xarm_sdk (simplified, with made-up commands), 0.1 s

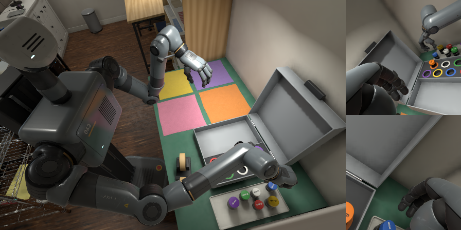R 769 -86 867, 1 -9 -100, 99 13 0, 43, tips 17 17 124, 26 76 125, 6 76 125, -13 40 66. L 461 256 1059, 16 -7 -98, -89 42 -17, 48, tips 16 -15 123, 26 -79 125, 6 -80 125, -15 -79 121. Base. Camera 495 -308 1599, -18 57 -80, 98 13 -13
right.set_servo_cartesian([769.4, -85.5, 866.8, 179.9, 5.1, 97.6])
right.set_gripper_position(378)
right.move_thumb(17.0, 17.0, 123.5)
right.move_index(26.2, 76.2, 124.9)
right.move_middle(5.6, 76.1, 124.9)
right.move_ring(-13.1, 40.2, 66.4)
left.set_servo_cartesian([461.4, 256.3, 1058.8, -170.0, 0.0, -114.9])
left.set_gripper_position(425)
left.move_thumb(16.3, -14.8, 123.4)
left.move_index(26.5, -79.1, 125.0)
left.move_middle(5.6, -79.5, 124.9)
left.move_ring(-15.5, -79.4, 121.1)
base.move(0.0, 0.0, 0.0)

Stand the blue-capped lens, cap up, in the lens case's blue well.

right.set_servo_cartesian([772.2, -90.5, 849.6, 179.9, 5.2, 97.8])
right.set_gripper_position(379)
right.move_thumb(17.0, 16.7, 123.5)
right.move_index(26.5, 76.3, 124.9)
right.move_middle(5.6, 75.6, 124.8)
right.move_ring(-13.3, 40.2, 66.5)
left.set_servo_cartesian([461.5, 256.7, 1058.7, -170.0, 0.0, -114.9])
left.set_gripper_position(428)
left.move_thumb(16.3, -14.6, 123.4)
left.move_index(26.2, -78.6, 125.0)
left.move_middle(5.6, -78.9, 124.9)
left.move_ring(-15.3, -78.8, 121.1)
